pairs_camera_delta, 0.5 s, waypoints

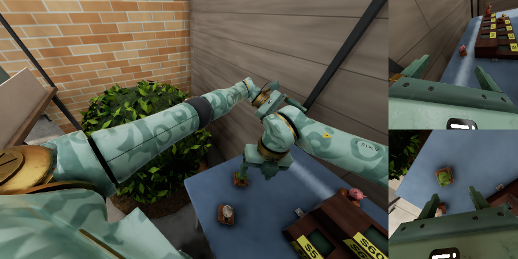R 198 148 425, -1 74 67, 99 9 -9, 72. L 360 -30 476, 74 63 -22, -66 74 -10, 110. Base. Camera 1281, 0 -73 -68

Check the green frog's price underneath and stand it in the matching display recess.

R: position x=-14 y=-13 z=+21 rotation rx=+0.4 ry=-2.2 rz=-2.0 | L: position x=+0 y=+0 z=+0 | base forward=+0 left=+0 turn_left=+0.0
